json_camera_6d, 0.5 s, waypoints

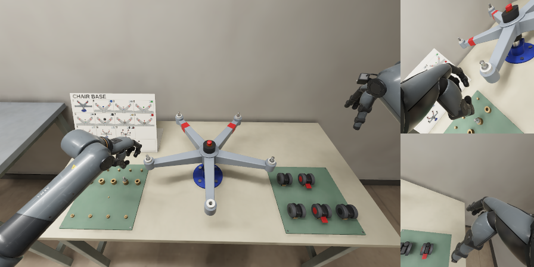R 492 -60 572, 1 73 68, 42 -62 66, 96, tips 17 -13 122, 29 106 123, 6 107 125, -18 107 121. L -262 100 682, 1 69 72, -35 68 -65, 11, tips 17 -27 108, 26 -66 109, 6 -44 75, -13 -40 67. Base. Head -10 43. Camera 717, 0 -73 -68
{"right": {"position": [0.492, -0.060, 0.572], "rotation": [-0.907, -0.281, 0.313, 0.421, -0.621, 0.661], "gripper": 0.096, "thumb": [0.017, -0.013, 0.122], "index": [0.029, 0.106, 0.123], "middle": [0.006, 0.107, 0.125], "ring": [-0.018, 0.107, 0.121]}, "left": {"position": [-0.262, 0.100, 0.682], "rotation": [0.938, 0.243, -0.249, -0.348, 0.678, -0.648], "gripper": 0.011, "thumb": [0.017, -0.027, 0.108], "index": [0.026, -0.066, 0.109], "middle": [0.006, -0.044, 0.075], "ring": [-0.013, -0.040, 0.067]}, "base": [0.000, 0.000, 0.000], "head": [-0.175, 0.751]}

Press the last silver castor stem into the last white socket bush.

{"right": {"position": [0.491, -0.060, 0.572], "rotation": [-0.907, -0.281, 0.314, 0.421, -0.621, 0.661], "gripper": 0.096, "thumb": [0.017, -0.013, 0.122], "index": [0.029, 0.106, 0.124], "middle": [0.006, 0.107, 0.125], "ring": [-0.018, 0.107, 0.121]}, "left": {"position": [-0.334, 0.172, 0.768], "rotation": [0.750, 0.456, -0.480, -0.662, 0.516, -0.544], "gripper": 0.011, "thumb": [0.017, -0.027, 0.108], "index": [0.026, -0.065, 0.110], "middle": [0.006, -0.044, 0.074], "ring": [-0.013, -0.040, 0.067]}, "base": [0.000, 0.000, 0.000], "head": [-0.175, 0.751]}
